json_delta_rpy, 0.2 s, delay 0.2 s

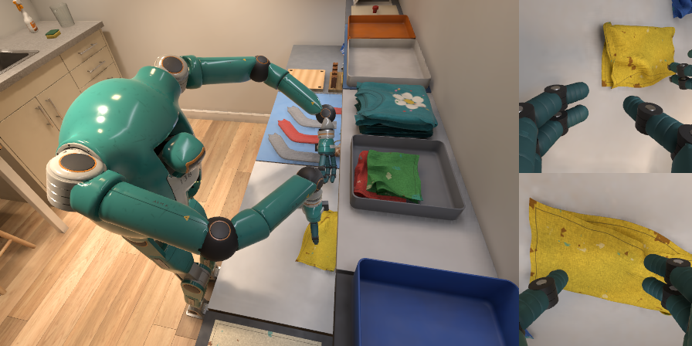R 532 -17 73, 13 2 -99, -13 99 0, 68, tips 0 -43 146, 12 42 147, -12 42 146. L 555 196 88, 13 -67 -74, -36 -72 59, 31, tips 0 25 145, 12 -23 147, -12 -23 146. Base. Camera 526 -557 877, -20 67 -71, 97 22 -7

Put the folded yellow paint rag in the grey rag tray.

{"right": {"position": {"x": 8.0, "y": 5.4, "z": -6.6}, "rotation": {"roll": 0.8, "pitch": 2.1, "yaw": -5.1}}, "left": {"grip": 0.25}}
